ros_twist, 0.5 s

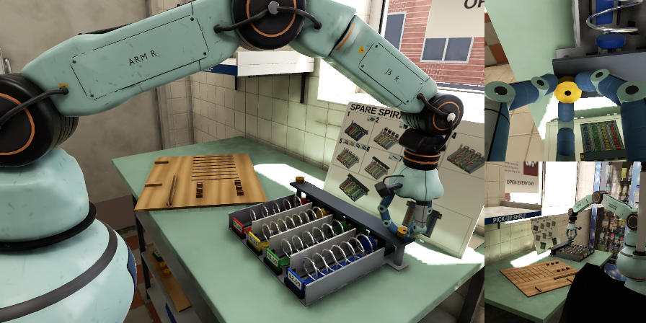R 598 -264 91, 1 0 -100, 64 77 0, 21, tips 0 -17 146, 17 10 145, -16 10 145. Base. Camera 15 -530 451, 51 78 -35, 83 -55 0

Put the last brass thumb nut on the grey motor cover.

twist: {linear: {x: -0.005, y: 0.004, z: -0.001}, angular: {x: 0.03, y: -0.01, z: -2.08}}
gripper: {position: 0.006}
thumb: {thumb_x: 0.000, thumb_y: 0.000, thumb_z: 0.000}
index: {index_x: 0.000, index_y: 0.000, index_z: 0.000}
middle: {middle_x: 0.000, middle_y: 0.000, middle_z: 0.000}
cmd_vel: {linear: {x: 0.000, y: 0.000}, angular: {z: 0.000}}
